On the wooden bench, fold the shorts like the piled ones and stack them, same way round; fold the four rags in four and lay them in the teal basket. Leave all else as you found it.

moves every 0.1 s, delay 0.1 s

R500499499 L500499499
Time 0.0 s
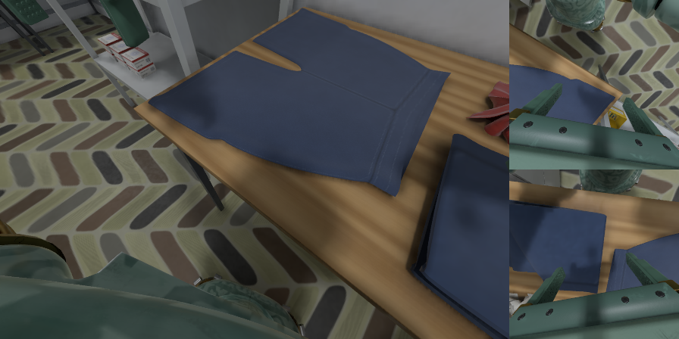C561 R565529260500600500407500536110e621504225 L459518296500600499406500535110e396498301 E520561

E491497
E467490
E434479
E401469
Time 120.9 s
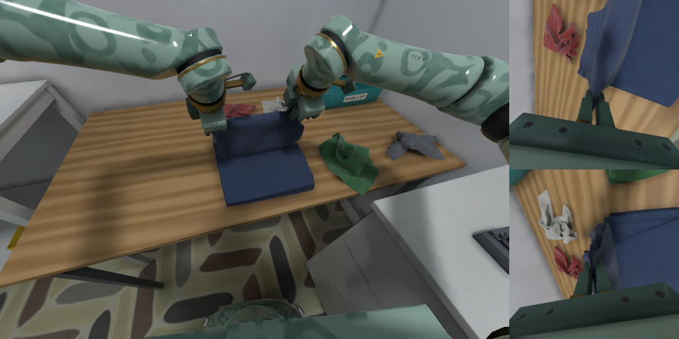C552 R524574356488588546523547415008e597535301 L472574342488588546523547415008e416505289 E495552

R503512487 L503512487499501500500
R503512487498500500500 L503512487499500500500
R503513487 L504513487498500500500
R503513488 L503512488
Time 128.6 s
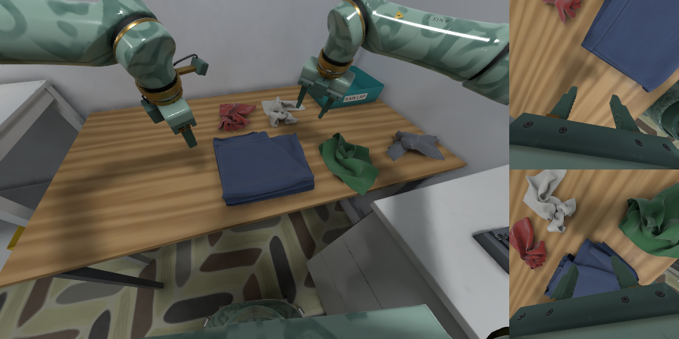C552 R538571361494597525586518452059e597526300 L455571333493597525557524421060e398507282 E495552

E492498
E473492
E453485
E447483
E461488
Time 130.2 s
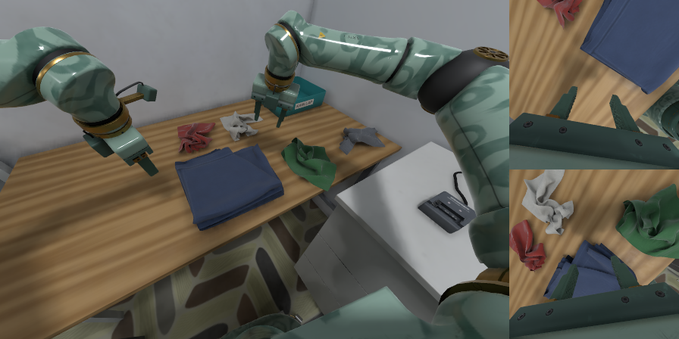C548 R508572365488597523595518473059e579527320 L433572320488597523573524436060e389509258 E482548

B516507441
B518508434
B519509430
B519509429
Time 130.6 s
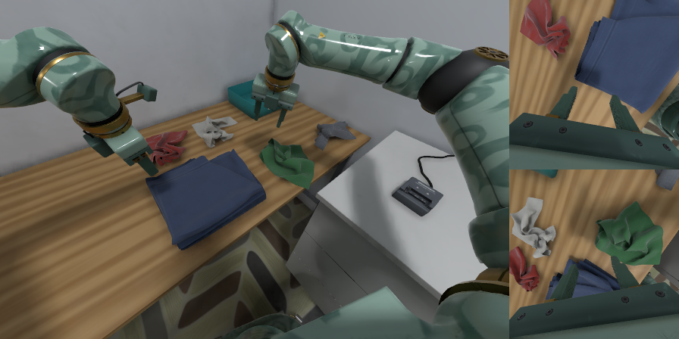C548 R508572365488597523594518473059e579527319 L433572320488597523573524436060e389509257 E482548

B519509430
B517508435
B515507443
B512506452
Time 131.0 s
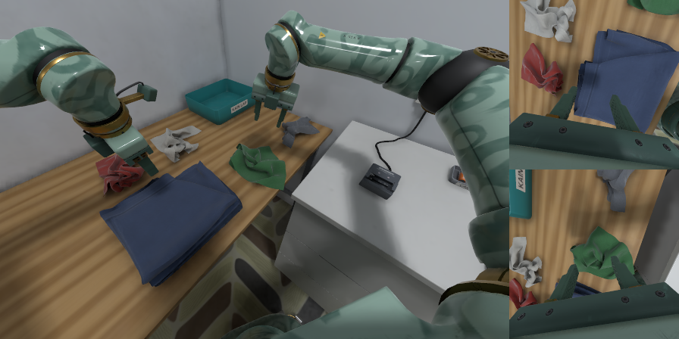C548 R508573365488597523594518473059e579527319 L433572320487597522573524436060e389509257 E482548

B509504465
B505503480
hold
hold
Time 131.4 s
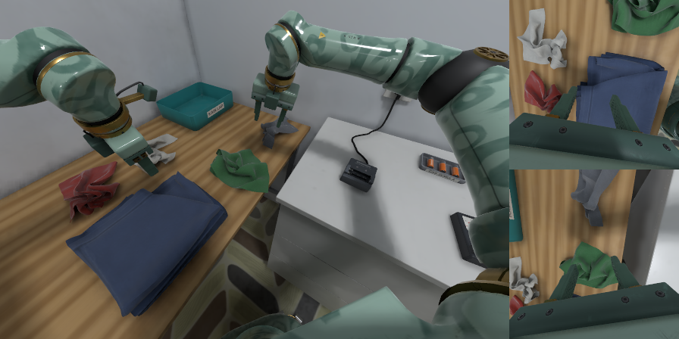C548 R508573365488597523594518473059e579527319 L433572320487597522573524436060e389509257 E482548

hold
hold
R500502496499502500500 L504502504499497499500
R498504492498505500497 L507504507499494497497
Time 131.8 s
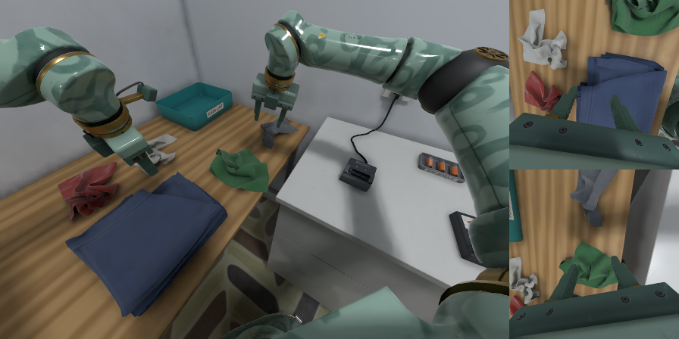C548 R508572365488597523594518473059e579527319 L433572320487597523573524436060e389509257 E482548

R498507488497507500500 L512507512498490496500
R497509485496509499497 L515510516497487495500
R497510484496511499500 L516511518497486494500
R497510483496510499500 L515510517497486494496
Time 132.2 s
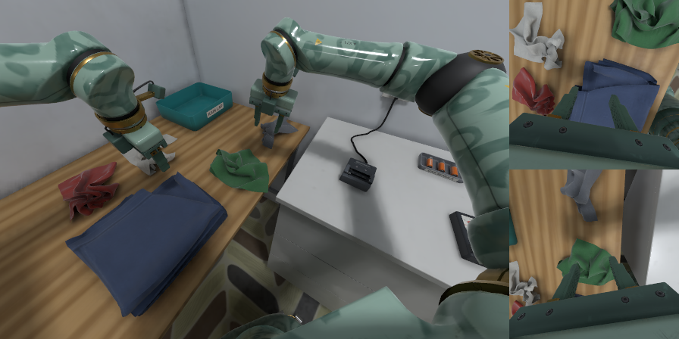C548 R507576361491598520591516462053e578528320 L438576325490598517583518446057e394512264 E482548

R497510483495510499500 L515510517497486494500
R497510483495511500495 L517510517497486494500
R496510483496510500500 L516510517498486494500
R496510483496510499500 L515510517498486494496
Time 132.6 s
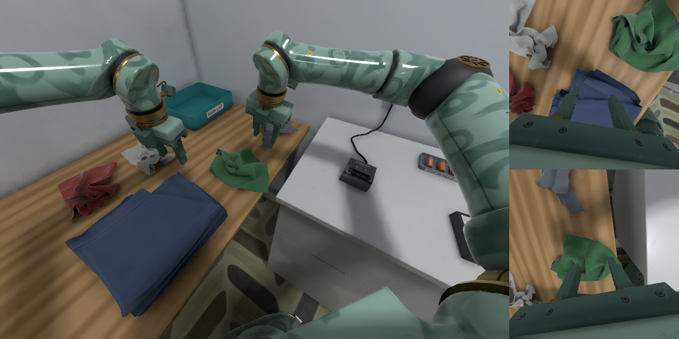C548 R506580354495599514584512447048e577531320 L445580333496599510593507465053e402517272 E482548

R496510483495510499500 L516510517497486494500
R497510484495510499495 L516511518497487494500
R498510483496510500500 L516511518498487495500
R497510483496510500500 L515510517498486495496
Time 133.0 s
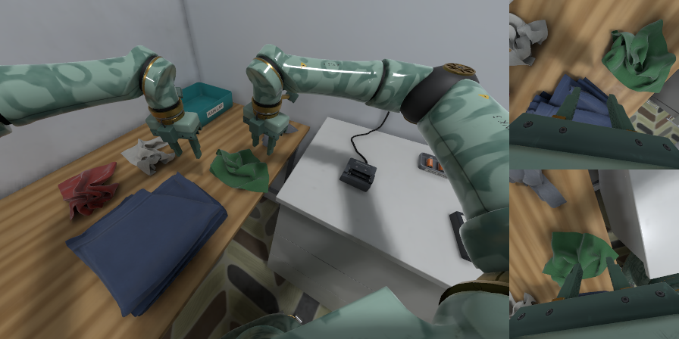C548 R504586346498600508574507433043e575534321 L452586342504600505599496488049e413525279 E482548

R497510483495511499500 L516510517497486494500
R496510484495510499497 L515510517497486494500
R497508487497508500500 L512508514498489496500
R498505490498506500500 L509505509499492497500
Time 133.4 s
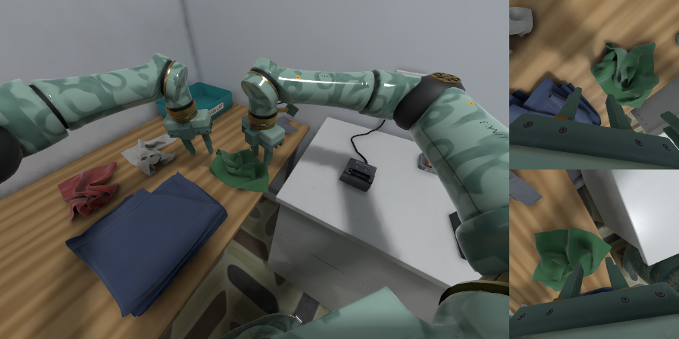C548 R502590339500600502563502423040e573537322 L458590349511599502599489507045e421530283 E482548

L505502504
R500500498
hold
hold
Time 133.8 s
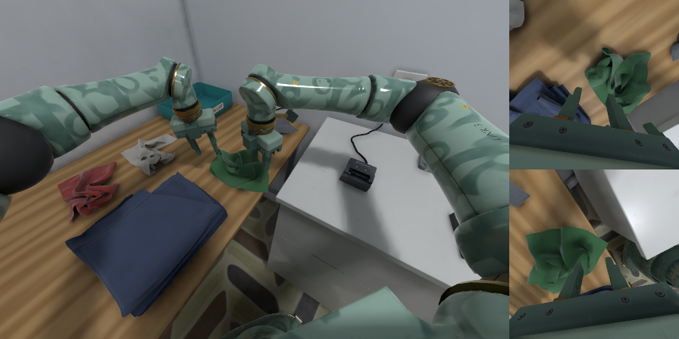C548 R502591337500600500559500419040e573538322 L461592351514599502598486514045e425532284 E482548

E508502
E530507
E555512
E569515
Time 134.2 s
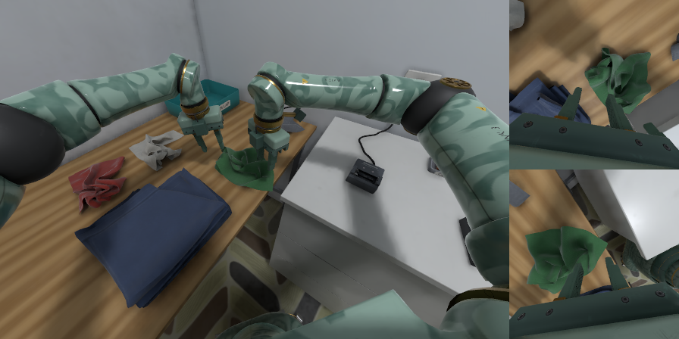C549 R509591337500600500554500416040e579538317 L469591354514599501599486508045e429532289 E486549

E561513
hold
hold
hold
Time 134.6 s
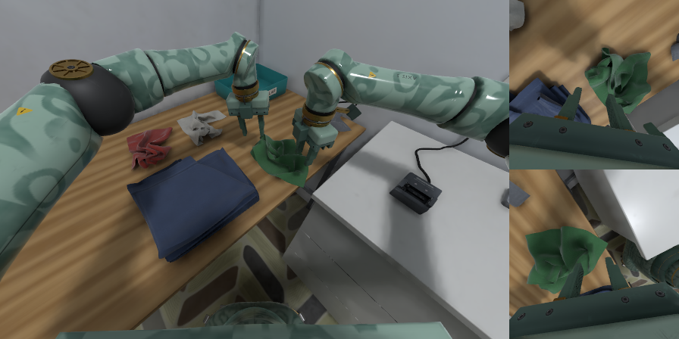C552 R534590332500600500533500405040e597537296 L499590358513599498598486484045e444531304 E499552

hold
hold
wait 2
R500504499 L491496496501498499500
R500510498500500500497 L481492492501495499500
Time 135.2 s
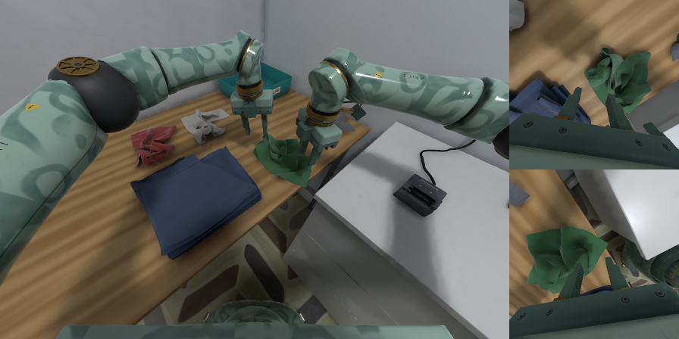C552 R535590332500600500532500405040e598537295 L500590358513599498598486483045e445531305 E500552

R500515498500499500500 L470488488501492499500
R502518498 L464486485501491499503
R502518498500499500500 L462485485501490499500
R501518498500499500500 L464486485501489500504
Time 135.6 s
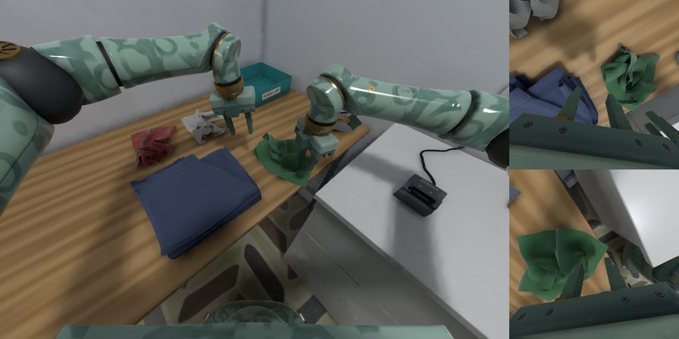C552 R536598331500600500533500406037e599542294 L484584352515599502599485497048e422526303 E500552

R501517498500499500500 L468488486501489500500
R501516498500499500497 L473490487501490499500
R501515499500499500500 L478491488501490499500
R500514499500499500500 L482492488501491500500
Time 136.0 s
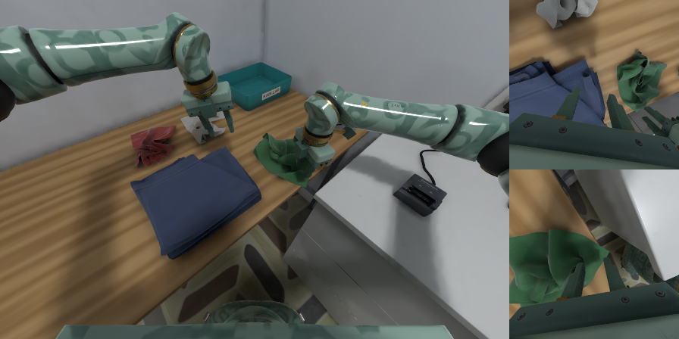C552 R536605331500600500534500406034e599545294 L473580347516599507598484510049e410523299 E500552

R500512499 L486493489501494500500
R500511499 L488494490
R500510499 L490495492
R500509499 L491496492
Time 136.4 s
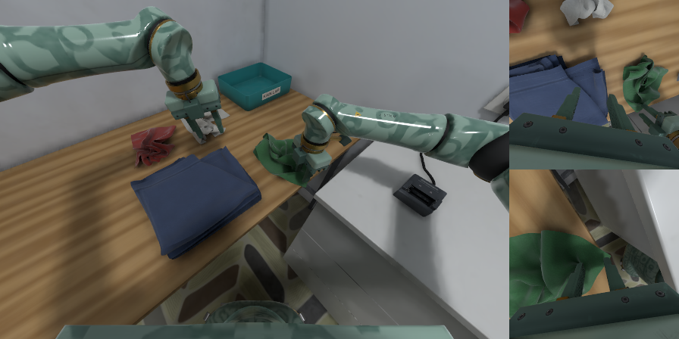C552 R536610331500600499535500406034e598548294 L467578343515598509597483517049e401522295 E500552

R500509500 L492497493
R500508500 L494497494
R500505499
R501503499 L499499499
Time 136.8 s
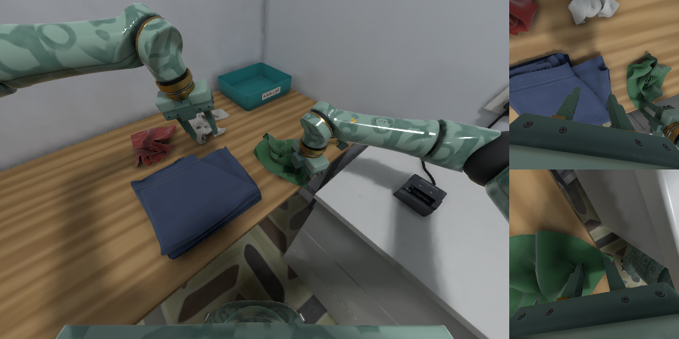C552 R536614331500600500535500406034e598550294 L464576340515598509597483517049e398521293 E500552

L500499499
R500501499500500500497
R500501499500500500490
hold
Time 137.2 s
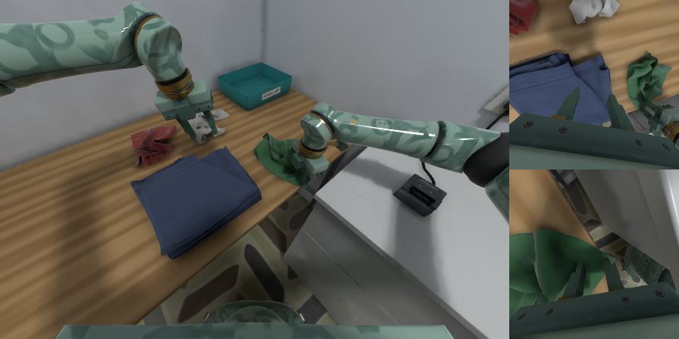C552 R536615331500600500535500406024e598551293 L464576340515598509597484517049e398521292 E500552

R500501499500500500509
hold
hold
hold
R500501500500500499496
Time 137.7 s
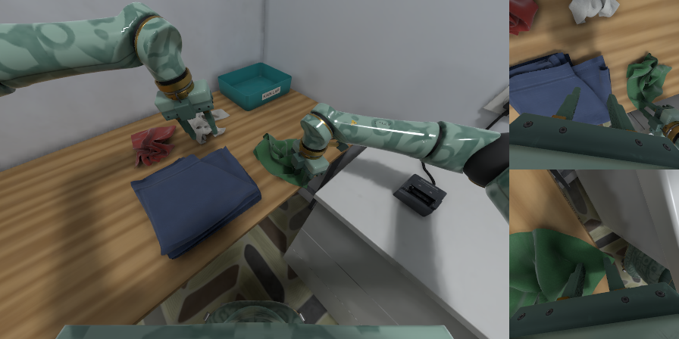C552 R536615331500600500535501406034e598551293 L464576340515598509597484517049e398521293 E500552

hold
R500502500499500500496
hold
R501502499500500500497
